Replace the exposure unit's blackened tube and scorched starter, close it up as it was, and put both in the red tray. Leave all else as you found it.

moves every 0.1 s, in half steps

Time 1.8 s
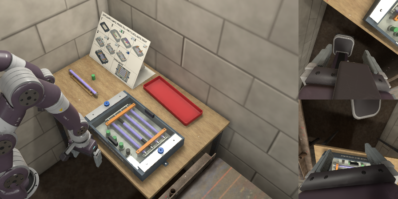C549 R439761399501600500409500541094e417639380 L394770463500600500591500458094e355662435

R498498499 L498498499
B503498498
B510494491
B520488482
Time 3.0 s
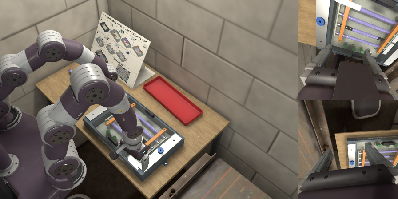C549 R490761395500600500423500564094e460639384 L463770469500600500576500436094e414662452

B550468456
B544472461
B537478468
B527484476
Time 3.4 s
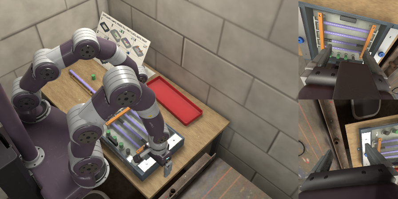C549 R510761390500600500430500572094e480639381 L491771466500600500569500428094e442662455

B517490485
hold
hold
hold
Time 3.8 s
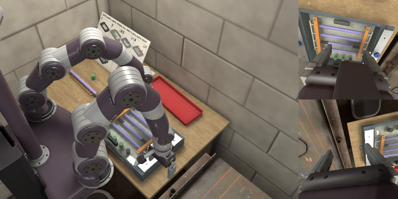C549 R512761389501600500432500573094e485639381 L495770465500600500568500427094e449661455

hold
hold
hold
hold
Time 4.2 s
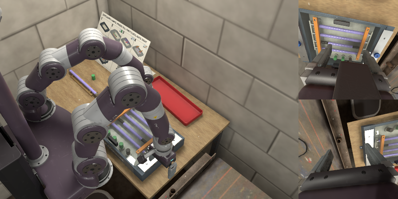C549 R513761389500600500432500573094e485639381 L495770466500600500568500427094e449662455

hold
R494498501500504500495 L493494500
R497498515500528500500 L487476506500508500500
R500500529500558500493 L477458513500522500491
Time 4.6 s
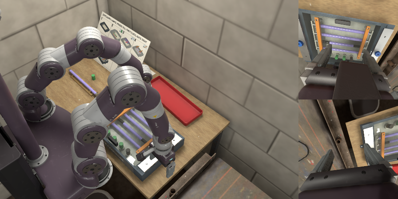C549 R513761391500600500442500581083e485640382 L494767466500600500565500424094e448661455

R500502540498582499500 L462464525500556500500
R498502547498594499493 L445482533500588500492
R499500549500600500500 L433494540500606500500
R499500549501602498493 L426498543500608500493
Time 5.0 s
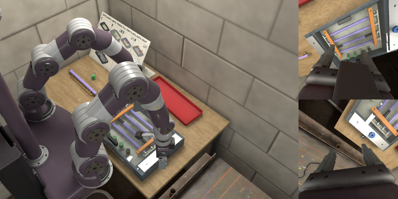C549 R513762401500600499506501600069e486641387 L483764474501600500507500400071e441654458

R499502549501602498500 L426498543500608500500
R499502549501602498493 L426498543501608503493
R499502549501602498500 L426498543502610501500
R500502548502600501494 L426498543500610500493
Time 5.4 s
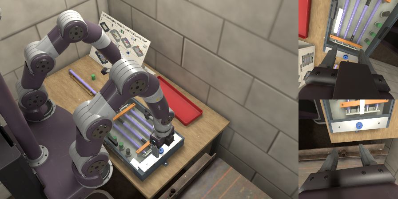C549 R513763411500600499572501570056e486643393 L468764483501600499434500425057e433650464

R499502549503600499500 L425498544500610500500
R499500549501600498493 L425498544502608501492
R500500548501602498500 L426498543502608501500
R500502548501600498495 L428498541502608501495
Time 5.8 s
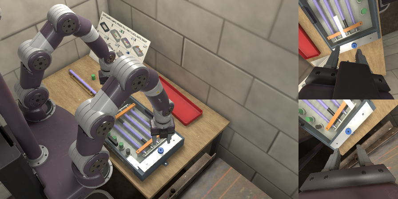C549 R513763422500600500600500504044e486645399 L453764492501600499400501493044e425647469

R500502543501590498500 L434498538502598501500
R500500536500574500500 L445498533502580501500
R501500520500544500500 L466498518502548501500
R499500504501516498500 L487498506500518500500
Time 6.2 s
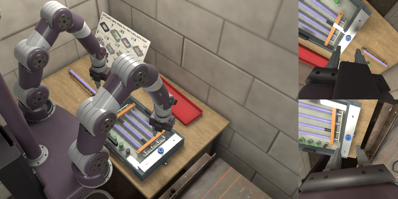C549 R513764428500600499592500462044e486647403 L444764498501600500408501539044e419646473

hold
hold
R498498499500500500500
hold
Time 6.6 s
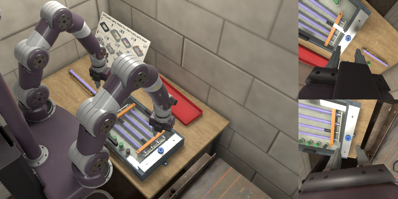C549 R513764428501600500592499461044e486646403 L444763497500600499408501540044e419646473

hold
L498498499
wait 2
R499502497 L498502499
R498514499e503516502 L498514499e503514502
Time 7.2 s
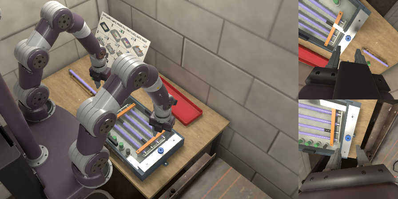C549 R513764428501600500592499461044e486647403 L444764498500600499408501540044e419646473

R498532499e503530502 L498530499e505530503
R498546499e507544504 L498546499e507542504
R498542499e505542503 L498544499e505542503
R498534499e502536501 L498536499e503536499
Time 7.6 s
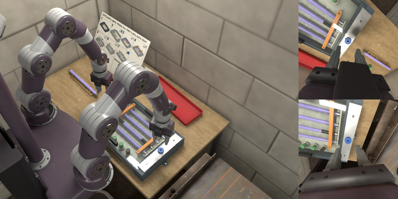C549 R513772428500600500592500461044e487654404 L444772498500600499408501540044e420653474

R498530499e501532498 L498528499e499532497
R499532497e501534498 L497530498e501534498
R499534497e500536500 L498534499e503536499
R498532499e500536500 L499534497e503536499
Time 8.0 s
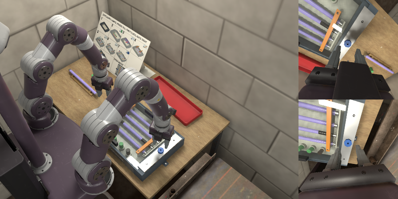C549 R513780428500600500592499461044e487661404 L444780498500600499408501540044e420661474

R498532499e500534500 L499532497e503536499
R498530499e500534500 L498532499e501534498
R498522499e496528495 L498522499e496530495
Re494516494 L498508499e494516494
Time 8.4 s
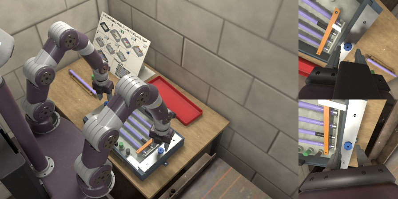C549 R513786428500600500592499461044e487668404 L444786498500600499408501540044e419667474

hold
hold
hold
hold
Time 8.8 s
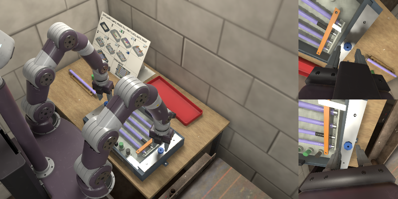C549 R513786428500600500592499461044e486669403 L444786498500600499408501540044e419668473

R500522500 L502522501502502501500
R500542500 L504544501
R500544500503500499500 L504546501
R500530500 L500530500
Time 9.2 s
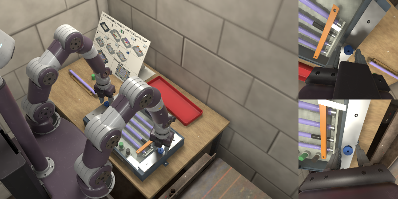C549 R513793428500600501592500461044e490673406 L445793498499600500409500541044e423672477

R497516498 L497516498
R497504498500500500473 L497506498501500498473
R498500499
hold
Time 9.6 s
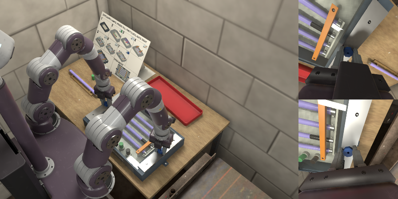C549 R513795428500600501592500461027e491674407 L444795498500600500409500541027e424674478

hold
R500500500500492500500 L499498497502492501500
R500500500500454500500 L499498497502454501500
R500500500500412500500 L499498497500412500500
